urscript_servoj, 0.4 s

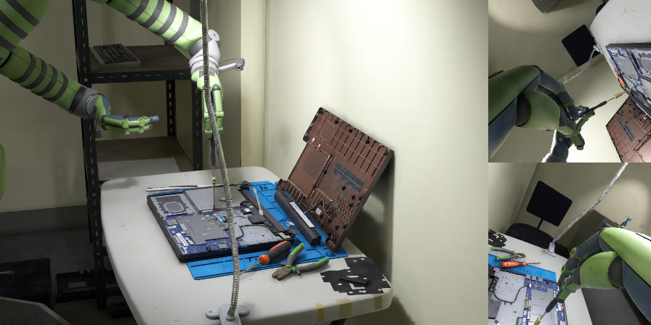R joints -23 44 -19 84 121 -91 -48, 650 -337 204, -6 -37 -93, -21 -90 37, 2, tips 17 33 146, 24 49 142, 6 50 141. L joints -89 83 -67 133 -11 -97 -35, 532 -168 200, 90 -43 0, 43 90 1, 26, tips 15 -20 147, 23 -62 144, 7 -62 144. Torso joints 350. Camera 354 -1687 597, 25 92 -31, 97 -26 0
servoj([-0.4080, 0.7661, -0.3373, 1.4672, 2.1152, -1.5898, -0.8331]) # right
rq_move(251) # right
set_thumb([0.017, 0.033, 0.146]) # right
set_index([0.024, 0.049, 0.142]) # right
set_middle([0.006, 0.050, 0.141]) # right
servoj([-1.5503, 1.4546, -1.1628, 2.3204, -0.1975, -1.7012, -0.6185]) # left
rq_move(198) # left
set_thumb([0.015, -0.020, 0.147]) # left
set_index([0.023, -0.062, 0.144]) # left
set_middle([0.007, -0.062, 0.144]) # left
set_torso([0.350])

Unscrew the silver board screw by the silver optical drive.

servoj([-0.3824, 0.8236, -0.3416, 1.3573, 2.1929, -1.6851, -0.8163]) # right
rq_move(255) # right
set_thumb([0.017, 0.047, 0.145]) # right
set_index([0.021, 0.038, 0.137]) # right
set_middle([0.006, 0.043, 0.138]) # right
rq_move(197) # left
set_thumb([0.015, -0.020, 0.146]) # left
